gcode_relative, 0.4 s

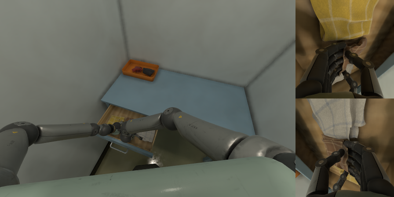R 463 80 722, 46 -10 -88, -77 44 -46, 1, tips 0 -9 144, 23 8 145, 0 10 146, -23 8 146. L 500 165 724, 39 -34 -86, 81 -31 49, 1, tips 0 9 144, 23 -7 146, 0 -10 146, -23 -6 146. Base. Head -6 53. Camera 129 -5 1590, 60 -6 -80, -10 -100 0

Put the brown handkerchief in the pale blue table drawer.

T1 G91 G1 X-2.2 Y1.0 Z-3.0 A0.0 B0.0 C0.0 S0.5
T2 G91 G1 X-1.8 Y1.1 Z-3.0 A0.0 B0.0 C0.0 S0.1
